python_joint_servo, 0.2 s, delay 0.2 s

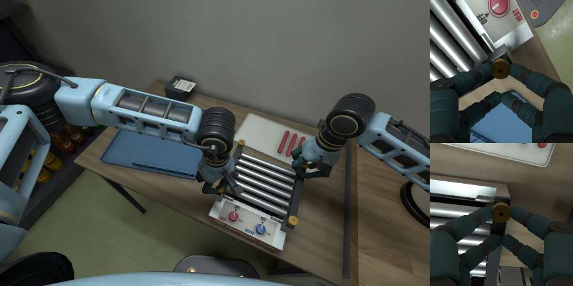R joints 46 59 -52 121 71 -99 155, 402 -234 862, 0 0 -100, -21 -98 0, 18, tips 18 -17 131, 19 17 131, -19 7 128, -19 -8 128. L joints 91 23 -102 117 -94 79 -140, 342 20 861, 0 0 -100, -58 81 0, 16, tips 19 15 131, 19 -17 131, -19 -6 127, -19 6 127. Torso joints 655. Base. Camera 126 5 1345, 58 5 -81, 8 -100 0
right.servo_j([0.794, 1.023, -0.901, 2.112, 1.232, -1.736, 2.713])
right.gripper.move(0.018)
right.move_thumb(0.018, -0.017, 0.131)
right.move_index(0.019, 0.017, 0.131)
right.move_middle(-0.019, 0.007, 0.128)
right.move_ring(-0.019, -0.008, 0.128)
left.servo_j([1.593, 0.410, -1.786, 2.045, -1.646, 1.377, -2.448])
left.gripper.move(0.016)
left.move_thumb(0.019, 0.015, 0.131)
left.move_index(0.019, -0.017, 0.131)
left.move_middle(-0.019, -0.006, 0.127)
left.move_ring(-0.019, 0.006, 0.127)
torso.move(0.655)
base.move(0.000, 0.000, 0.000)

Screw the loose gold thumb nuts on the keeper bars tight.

right.servo_j([0.805, 1.047, -0.911, 2.113, 1.248, -1.721, 2.414])
right.gripper.move(0.026)
right.move_thumb(0.018, -0.022, 0.131)
right.move_index(0.019, 0.022, 0.131)
right.move_middle(-0.019, 0.018, 0.129)
right.move_ring(-0.019, -0.018, 0.129)
left.servo_j([1.598, 0.390, -1.785, 2.027, -1.646, 1.379, -2.740])
left.gripper.move(0.028)
left.move_thumb(0.019, 0.022, 0.131)
left.move_index(0.019, -0.024, 0.131)
left.move_middle(-0.019, -0.015, 0.128)
left.move_ring(-0.019, 0.015, 0.129)
